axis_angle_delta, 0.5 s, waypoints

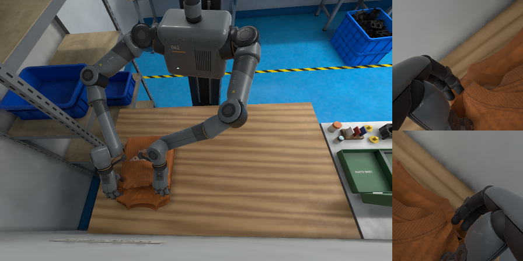R 668 -289 65, -3 -1 -100, 97 24 -3, 45, tips 18 13 123, 26 75 125, 6 75 124, -15 75 121. L 614 -79 70, -3 -1 -100, -97 -22 3, 40, tips 17 -18 124, 26 -74 125, 6 -75 125, -15 -75 121. Base. Camera 746 192 957, -45 -17 -87, -21 97 -8

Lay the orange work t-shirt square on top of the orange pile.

right position: 0.5 0.1 0.0; rotation: 0.35 -0.94 0.00 1.2; gripper: 6.0; thumb: -0.1 -0.6 0.1; index: 0.1 0.9 0.0; middle: 0.0 0.9 0.0; ring: -0.1 0.9 0.0
left position: 0.6 0.1 0.0; rotation: 0.27 -0.96 -0.01 1.1; gripper: 6.0; thumb: 0.0 1.0 0.0; index: 0.1 -1.0 0.0; middle: 0.0 -0.9 0.0; ring: -0.1 -1.0 0.0
base: 0.0 0.0 0.0
